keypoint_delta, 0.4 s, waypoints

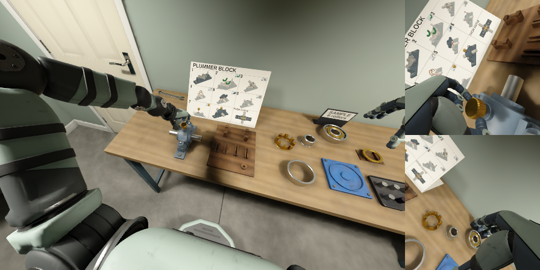R 442 253 220, 0 100 0, 25 0 97, 81, tips 13 -10 103, 18 89 104, 3 90 105, -11 90 102. L -88 475 425, 0 100 -2, -60 -1 -80, 20, tips 14 -17 91, 14 -61 92, 6 -38 52, -8 -36 47. Base. Head 14 52. Camera 597, 0 79 62, 100 0 0

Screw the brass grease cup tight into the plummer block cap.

R502501501499499499499500499 L500501500533499498468499503t500496500i500503500m500501510r500502508 B500500500
